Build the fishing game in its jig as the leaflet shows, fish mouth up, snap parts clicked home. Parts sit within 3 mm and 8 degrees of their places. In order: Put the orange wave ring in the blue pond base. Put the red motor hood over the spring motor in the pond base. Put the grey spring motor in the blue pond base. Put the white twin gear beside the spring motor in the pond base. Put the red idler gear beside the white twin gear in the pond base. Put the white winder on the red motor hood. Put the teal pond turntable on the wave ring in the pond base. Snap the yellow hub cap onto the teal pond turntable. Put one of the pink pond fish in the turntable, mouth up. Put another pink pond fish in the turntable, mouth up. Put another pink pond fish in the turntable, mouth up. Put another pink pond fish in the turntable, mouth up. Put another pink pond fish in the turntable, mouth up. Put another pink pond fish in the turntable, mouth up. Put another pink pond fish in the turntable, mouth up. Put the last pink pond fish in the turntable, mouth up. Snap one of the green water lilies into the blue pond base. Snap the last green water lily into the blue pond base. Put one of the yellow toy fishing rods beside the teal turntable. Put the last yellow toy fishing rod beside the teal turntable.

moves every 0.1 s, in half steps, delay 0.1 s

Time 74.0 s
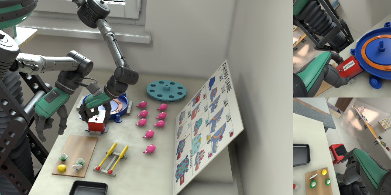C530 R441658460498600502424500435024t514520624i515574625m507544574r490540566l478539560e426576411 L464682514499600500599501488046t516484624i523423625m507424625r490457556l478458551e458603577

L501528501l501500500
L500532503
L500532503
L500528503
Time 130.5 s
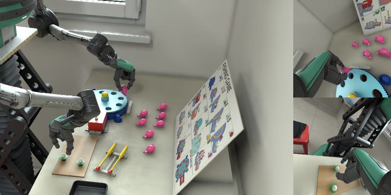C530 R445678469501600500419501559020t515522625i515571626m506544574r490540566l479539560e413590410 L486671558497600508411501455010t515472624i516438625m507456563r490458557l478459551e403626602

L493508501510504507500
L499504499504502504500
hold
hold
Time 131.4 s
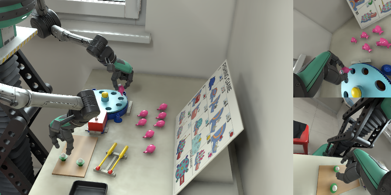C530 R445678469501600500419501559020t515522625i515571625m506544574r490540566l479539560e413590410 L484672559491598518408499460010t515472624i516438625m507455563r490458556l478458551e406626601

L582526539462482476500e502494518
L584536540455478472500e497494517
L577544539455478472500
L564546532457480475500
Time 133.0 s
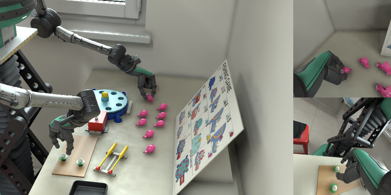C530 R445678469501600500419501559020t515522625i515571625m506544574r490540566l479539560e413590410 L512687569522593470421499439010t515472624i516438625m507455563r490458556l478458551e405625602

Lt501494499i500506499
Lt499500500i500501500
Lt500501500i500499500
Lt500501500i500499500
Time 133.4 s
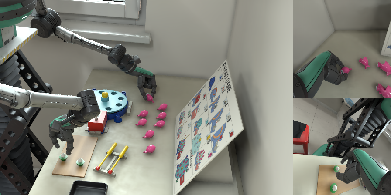C530 R445678469501600500419501559020t515522625i515571625m506544574r490540566l479539560e413590410 L512687569522593470421499439012t515473625i516437626m507455563r490458556l478458551e405625602

Lt500502500i500498500
Lt500503500i500497500
Lt500508500i500490500m500500503r500500503l500501501
Lt500509500i500488500m500502507r500501504l501502505
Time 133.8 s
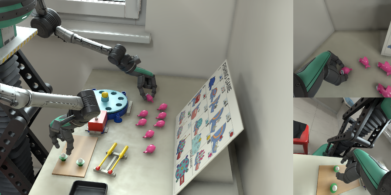C530 R445678469501600500419501559020t515522625i515571625m506544574r490540566l479539560e413590410 L512687569522593470421499439016t515476625i516434626m507455563r490458556l478459551e405625602

Lt500506500m500501509r501503504l500501504
Lr500501505l500501503
Lm499499504r500500504l500500502
Lr500499503
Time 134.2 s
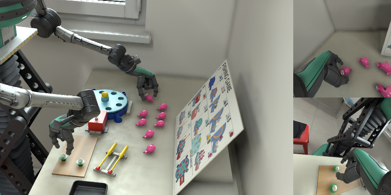C530 R445678469501600500419501559020t515522625i515571626m506544574r490540566l479539560e413590410 L512687569522593470421499439028t515483625i516423626m507457572r490460561l478460556e405625602

Li499500500r500500502l501500502
Lm500500501r500500502
Ll500500502
hold
Ll500500501
hold
L500494500
L500486500
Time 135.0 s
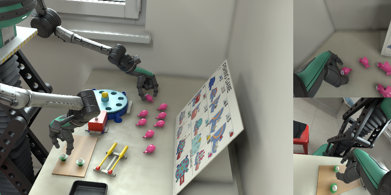C530 R445678469501600500419501559020t515522625i515571625m506544574r490540566l479539560e413590410 L512687569522593470421499439029t515483625i515423626m506456574r490459566l478461559e405625602

L499484501496504496500
L499488501486512492500
L499494504479518487500
L497494506474520486500
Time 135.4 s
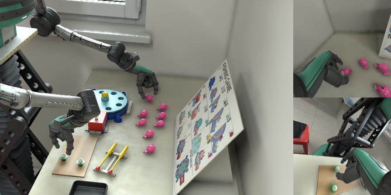C530 R445678469501600501419500559020t515522625i515571626m506544574r490540566l479539560e413590410 L512685569523592467420499440029t515483625i515423626m506456574r490459566l478461559e404624605

L499494504474520486500
L499496504474520486500
L499496501474520486500
L500494503474520486500
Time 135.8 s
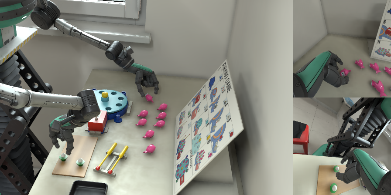C530 R445678469501600500419501559020t515522625i515571626m506544574r490540566l479539560e413590410 L512683569526580446411498454029t515483625i515423626m506456574r490459566l478461559e403620615

L500496503482514490500
L500498506491506494500
hold
hold
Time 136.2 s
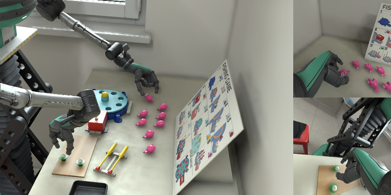C530 R445678469501600500419501559020t515522625i515571625m506544574r490540566l479539560e413590410 L512682569525570434407499464029t515483625i515423626m506456574r490459566l478461559e406614623

hold
L500508494506498503500t500499500i500502500
L499518493511494503500t500494499i501506499m500500499r500500499
L497526494t500498500i500503500m500500501r500501500
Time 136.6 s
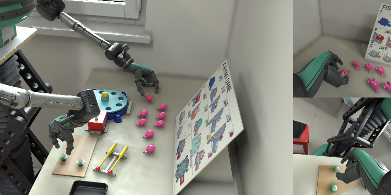C530 R445678469501600500419501559020t515522625i515571625m506544574r490540566l479539560e413590410 L512682569525571434407500464029t515483625i515423626m506456574r490459566l478461559e406615622

L496526499t500498500i500503500m500500501
L500514500t500494499i500506499m500500499r500500499l501500499
Lt500499500i500502500m500500499r500500501l501500500
L500500500i500499500m500500501r500500501
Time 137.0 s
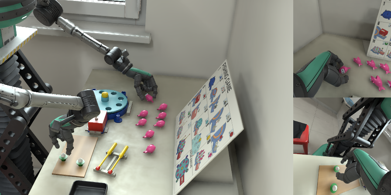C530 R445678469501600501419501559020t515522625i515571626m506544574r490540566l479539560e413590410 L512687568526574438408500461023t515480624i515427625m506457574r490460566l478461559e405618617

Lm500500501
hold
hold
hold
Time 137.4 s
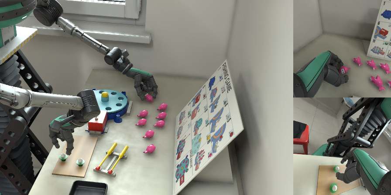C530 R445678469501600500419501559020t515522625i515571626m506544574r490540566l479539560e413590410 L512687568526574438408500461022t515479624i515428625m506457574r490460566l479461559e405618617

hold
L500502500t500495500i500504500
L500504500
L500504500t500495500i500504500
Lt500496500i500504500
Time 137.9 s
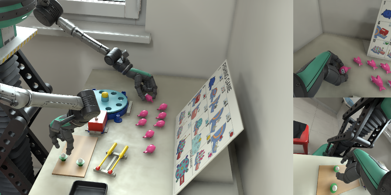C530 R445678469501600500419501559020t515522625i515571625m506544574r490540566l479539560e413590410 L512688568526574438408500461017t515476624i516430625m506457574r490460566l479461559e405618617

Lt500496500i500504500
Lt500496500i500505500
Lt500496500i500505500
Lt500497499i500503499r500500499
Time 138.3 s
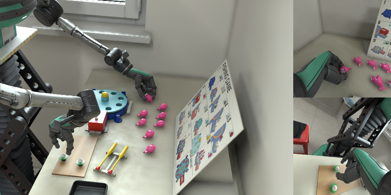C530 R445678469501600500419501559020t515522625i515571626m506544574r490540566l479539560e413590410 L512688568526574438408500461011t515472625i515434626m506457574r490460566l479461559e405618617

Lt500493498i501507498m500500497r500500498l500500498
Lt500489497i501511497r500500497
Lt501490497m500500497r500500497l500500497
L500498500t501489497i501512497m500500497r500500497
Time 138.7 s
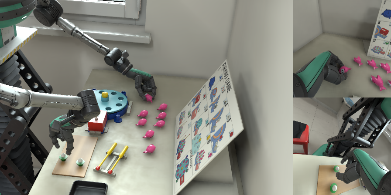C530 R445678469501600500419501559020t515522625i515571625m506544574r490540566l479539560e413590410 L512688568526574438408500461010t515470624i515435625m506457572r490460564l479460557e405618617

L496486499m500500497r500500497l501499498
L490474496503502500500m500500497r500500497l501499498
L477462492513512496500
L470458488523526491500m500500497r500500497l500500498
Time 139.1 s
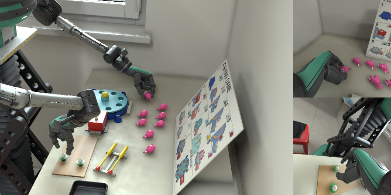C530 R445678469501600500419501559020t515522625i515571626m506544574r490540566l479539560e413590410 L510685568526575439407501462009t515470624i515435625m506456568r490460560l479460555e403618618

L469464486532538487500
L473474487537544486500m500500497r500499498l500500498
L476478487541546484500
L476478487541546484500
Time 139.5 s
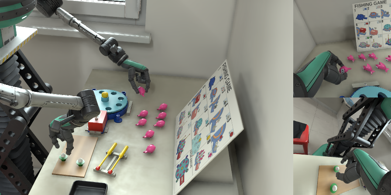C530 R445678469501600500419501559020t515522625i515571625m506544574r490540566l479539560e413590410 L504678566519586452402516491009t515470624i515435625m506456565r491460558l479460552e403611627

L472480486541548484500m500499498r499499499l500499499
L472482486539548486500e537448539
L470484485539546486500e538450532
L470486485541546484500r500498499
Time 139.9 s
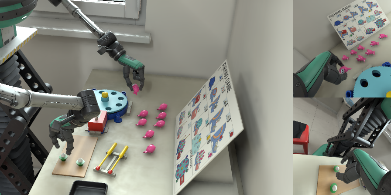C530 R445678469501600500419501559020t515522625i515571626m506544574r490540566l479539560e413590410 L498675563516595474408524530010t515470624i515435625m506455563r490459557l478459551e409602635

L469486483541548484500
L467488485539548486500
L467490485538546484500
L467494485538546484500
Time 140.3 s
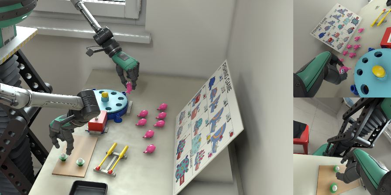C530 R445678469501600500419501559020t515522625i515571626m506544574r490540566l479539560e413590410 L492672561523597496427520566010t515470624i515435625m506455563r490457556l478459551e416593639

L470500485537544486500
L473506487534538488500
L483508492525526491500
L491508494514516494500
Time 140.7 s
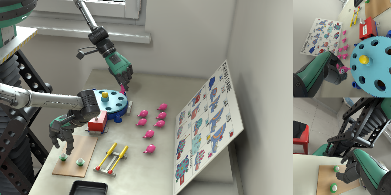C530 R445678469501600500419501559020t515522625i515571626m506544574r490540566l479539560e413590410 L486672558534593512452506587010t515470624i515435625m506455563r490457556l478459551e420590640

L497504497506508497500
L500502500501504499500
hold
hold
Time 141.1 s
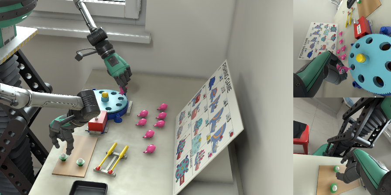C530 R445678469501600500419501559020t515522625i515571626m506544574r490540566l479539560e413590410 L486673558537592514457504590010t515470624i515435625m506455563r490457556l478459551e421591639

hold
L499506501490498507500
L499514501482496513500
L499516501486496509500
L500516500496498499500
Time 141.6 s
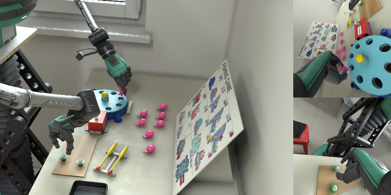C530 R445678469501600500419501559020t515522625i515571625m506544574r490540566l479539560e413590410 L485675558533594509455507589010t515470624i515435625m506455563r490457556l478459551e421590640

L497512494506500483500
L494510492512500470500
L490508490515500465500
L490506493517500463500
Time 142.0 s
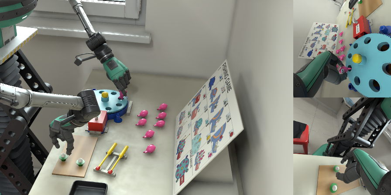C530 R445678469501600500419500559020t515522625i515571626m506544574r490540566l479539560e413590410 L485677557541590511456510589010t515470624i515435625m506455563r490457556l478459551e416595638

L487506493518500462500
L486510494518500462500
L486512494517500463500e440542467
L489510494515500465500e449536466
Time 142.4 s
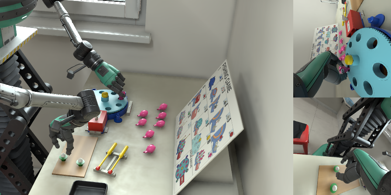C530 R445678469501600500419501559020t515522625i515571626m506544574r490540566l479539560e413590410 L484678557563575521458510590010t515470624i515435625m506455563r490457556l478459551e404605633

L491506494513500473500
L494502497507502484500
L499500499503502491500
hold
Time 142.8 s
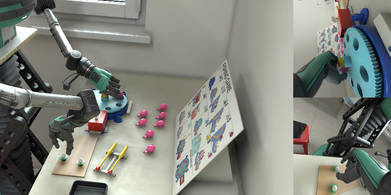C530 R445678469501600501419501559020t515522625i515571626m506544574r490540566l479539560e413590410 L482679556576559527460511591010t515470624i515435625m506455563r490457556l478459551e396610628

L500500500
hold
Lt500492498i502509497
L500500500t500497499i501503499
L500502500t500501500i500499500
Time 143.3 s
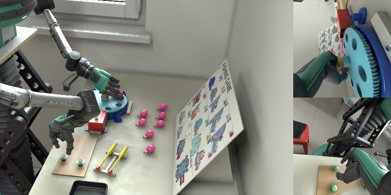C530 R445678469501600500419501559020t515522625i515571625m506544574r490540566l479539560e413590410 L482679556577558526460511591010t515470624i515435625m506455563r490457556l478459551e396611627

Lt500501500i499499500
Lt500502500i499498500
L500500500t500502500i500498500
L500498500t500506500i500494500m500500502r500501501l500501501
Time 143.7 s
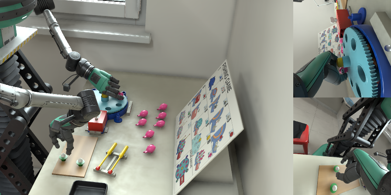C530 R445678469501600500419501559020t515522625i515571626m506544574r490540566l479539560e413590410 L482680556577558526460511591013t515472624i515433625m506455563r490457556l478459551e396611627

L491486497t500511500i500490500m500501506r500500503l500501504
L487472493500500503500r500501504l500501503
L498452482496500513500m500500506r500502507l501501506
L515442473490502527500m500500506
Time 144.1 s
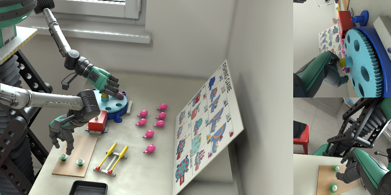C530 R445678469501600500419501559020t515522625i515571626m506544574r490540566l479539560e413590410 L481677555577559526460511591027t515482624i515424625m506456568r490458559l478460554e395610628

L535454470486504540500r500501505l501501504e591466528
L546476476483504551500m500500503r500500502
L554490480482504555500l500500501
L554496480482504555500r500500501
